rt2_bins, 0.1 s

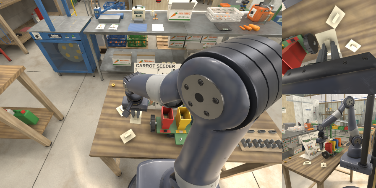R 351 194 160, -1 0 -100, 5 100 0, 13. Base. Camera 18 157 716, 65 2 -76, 4 -100 0

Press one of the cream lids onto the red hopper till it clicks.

0 129 112 136 127 128 131 255 128 128 128
